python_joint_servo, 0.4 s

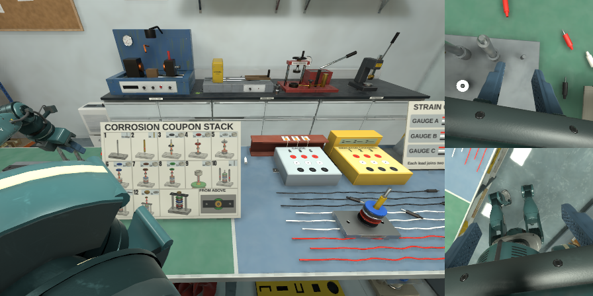R joints 133 30 -82 93 -48 114 -105, 335 -111 449, 0 0 -100, 0 -100 0, 110. L joints 103 122 -95 61 -86 66 -28, 112 834 122, 40 28 -87, 59 -81 0, 38. Torso joints 396. Base. Head 44 34. Camera 93 61 502, 60 57 -56, 69 -72 0
right.servo_j([2.316, 0.521, -1.425, 1.622, -0.838, 1.993, -1.826])
right.gripper.move(0.110)
left.servo_j([1.805, 2.138, -1.650, 1.058, -1.500, 1.157, -0.497])
left.gripper.move(0.038)
torso.move(0.396)
base.move(0.000, 0.000, 0.000)
head.move(0.766, 0.595)

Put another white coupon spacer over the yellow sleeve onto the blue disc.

right.servo_j([2.315, 0.522, -1.425, 1.624, -0.838, 1.992, -1.825])
left.servo_j([1.940, 2.107, -1.845, 0.859, -1.435, 1.065, -0.674])
